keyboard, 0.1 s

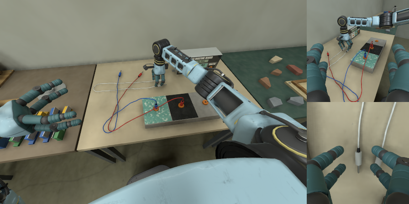R 27 506 529, -5 100 -2, -23 0 97, 46, tips 19 -31 131, 19 31 131, -19 31 131, -19 -31 131. L -241 250 179, 78 16 61, 61 4 -79, 112, tips 19 66 131, 19 -66 131, -19 -66 131, -19 66 131. Base. Camera 562, 0 81 58, 100 0 0

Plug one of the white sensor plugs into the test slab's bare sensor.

R> a1 f7 x10
